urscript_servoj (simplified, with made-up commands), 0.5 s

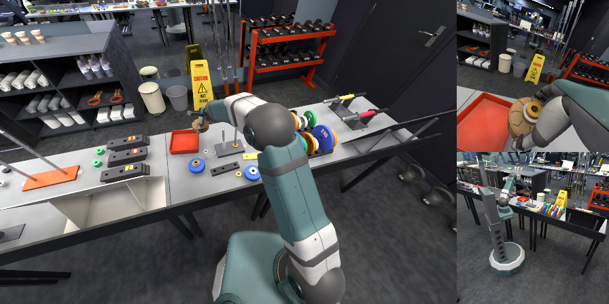R joints -37 42 83 12 35, 607 453 947, -7 38 -92, 99 17 0, 80, tips 15 0 124, 21 95 126, 4 96 126. Torso joints 599. Base. Head 11 53. Camera 13 188 1543, 60 12 -79, 19 -98 0
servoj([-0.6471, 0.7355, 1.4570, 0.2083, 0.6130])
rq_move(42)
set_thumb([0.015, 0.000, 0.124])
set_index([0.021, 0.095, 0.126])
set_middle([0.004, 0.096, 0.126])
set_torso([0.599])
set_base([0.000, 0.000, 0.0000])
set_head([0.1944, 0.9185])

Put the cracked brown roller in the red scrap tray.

servoj([-0.7367, 0.9643, 1.2042, 0.2286, 0.6210])
rq_move(81)
set_thumb([0.017, 0.025, 0.124])
set_index([0.020, 0.080, 0.127])
set_middle([0.004, 0.088, 0.125])
set_base([0.000, 0.000, 0.0002])
